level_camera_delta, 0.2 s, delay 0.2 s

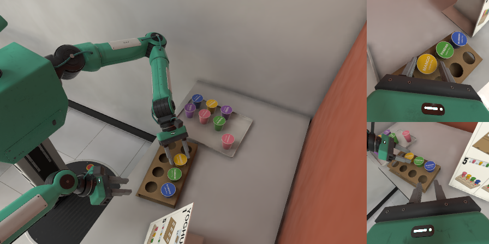R -194 828 417, 72 64 27, 35 0 -94, 32. L -21 920 585, 29 70 -65, -91 -1 -41, 60. Base. Camera 982, 0 77 64, 100 1 0

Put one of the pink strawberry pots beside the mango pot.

R500500500 L505460521500498499503 B500500500
